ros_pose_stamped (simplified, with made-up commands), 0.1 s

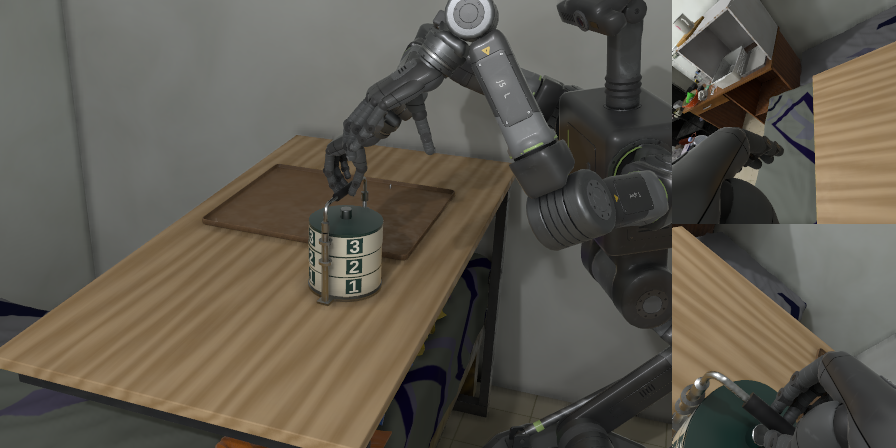R 556 -49 215, 1 0 -100, 90 -43 1, 13, tips 16 31 124, 22 59 125, 4 58 125, -12 56 122, -27 55 109. L 525 319 423, 0 0 -100, -100 0 0, 96, tips 15 12 123, 21 -106 124, 4 -106 125, -13 -107 122, -28 -104 102. Base. Camera 709 1498 832, -8 -91 -41, -100 9 1
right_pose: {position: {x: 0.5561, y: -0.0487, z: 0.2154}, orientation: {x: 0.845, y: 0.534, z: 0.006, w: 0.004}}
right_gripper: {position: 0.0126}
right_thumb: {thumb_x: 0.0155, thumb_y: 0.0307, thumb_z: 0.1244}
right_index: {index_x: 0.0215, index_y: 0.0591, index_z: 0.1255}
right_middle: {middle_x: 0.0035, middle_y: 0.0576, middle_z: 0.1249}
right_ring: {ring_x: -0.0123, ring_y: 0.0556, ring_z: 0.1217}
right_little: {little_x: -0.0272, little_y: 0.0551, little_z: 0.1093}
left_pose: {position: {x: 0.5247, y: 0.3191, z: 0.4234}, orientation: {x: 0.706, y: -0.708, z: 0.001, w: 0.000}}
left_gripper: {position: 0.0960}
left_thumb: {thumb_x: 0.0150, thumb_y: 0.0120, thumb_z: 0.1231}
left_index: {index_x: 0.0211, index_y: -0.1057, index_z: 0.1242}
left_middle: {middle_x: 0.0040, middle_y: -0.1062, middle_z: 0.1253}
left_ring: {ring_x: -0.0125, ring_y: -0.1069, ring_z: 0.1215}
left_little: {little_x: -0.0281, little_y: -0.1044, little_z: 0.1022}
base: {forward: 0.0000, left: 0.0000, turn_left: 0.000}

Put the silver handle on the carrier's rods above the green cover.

right_pose: {position: {x: 0.5555, y: -0.0486, z: 0.2153}, orientation: {x: 0.845, y: 0.534, z: 0.006, w: 0.004}}
right_gripper: {position: 0.0114}
right_thumb: {thumb_x: 0.0155, thumb_y: 0.0298, thumb_z: 0.1244}
right_index: {index_x: 0.0223, index_y: 0.0592, index_z: 0.1255}
right_middle: {middle_x: 0.0038, middle_y: 0.0579, middle_z: 0.1242}
right_ring: {ring_x: -0.0123, ring_y: 0.0568, ring_z: 0.1218}
right_little: {little_x: -0.0272, little_y: 0.0558, little_z: 0.1093}
left_pose: {position: {x: 0.5248, y: 0.3190, z: 0.4235}, orientation: {x: 0.706, y: -0.708, z: 0.001, w: 0.000}}
base: {forward: 0.0000, left: 0.0002, turn_left: 0.000}
